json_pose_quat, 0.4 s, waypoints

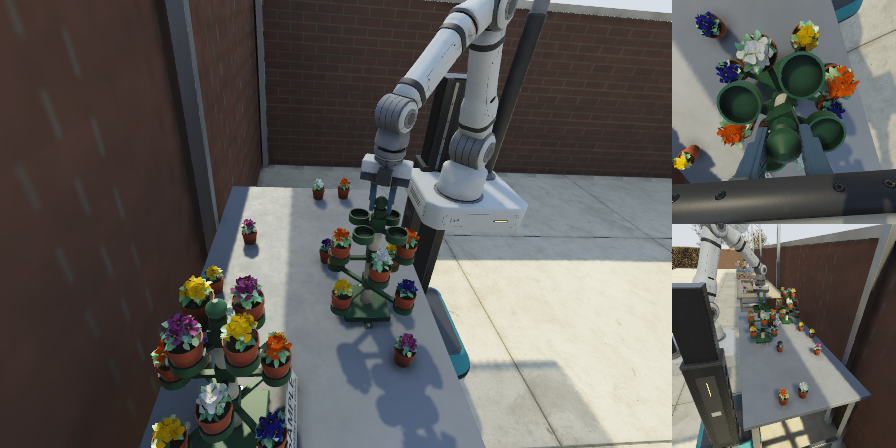R 357 -340 1081, 0 0 -100, 33 94 0, 30. Base. Camera 1070 -534 1506, -83 10 -55, 8 99 7
{"arm": {"position": [0.357, -0.340, 1.081], "rotation": [0.001, 0.170, 0.985, 0.000], "gripper": 0.030}, "base": [0.000, 0.000, 0.000]}

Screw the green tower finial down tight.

{"arm": {"position": [0.356, -0.341, 1.081], "rotation": [0.001, 0.245, 0.970, 0.000], "gripper": 0.045}}
